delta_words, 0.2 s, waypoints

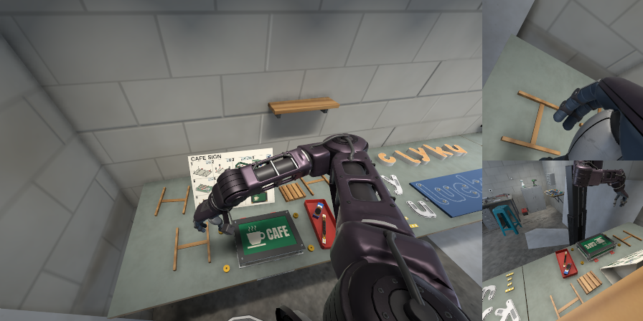R -87 480 235, 15 99 -2, -98 15 14, 38, tips 13 14 105, 20 65 105, 5 65 105, -8 34 56, -18 33 50. Base. Head -28 42. Camera 1610, 0 67 74, 100 0 0

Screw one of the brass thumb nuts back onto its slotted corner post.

R right 16 down 107 near 15 tipaway 1 cw 8 tipleft 4 close 1t500500500i500500500m500500500r500500500l500500500 B500500500
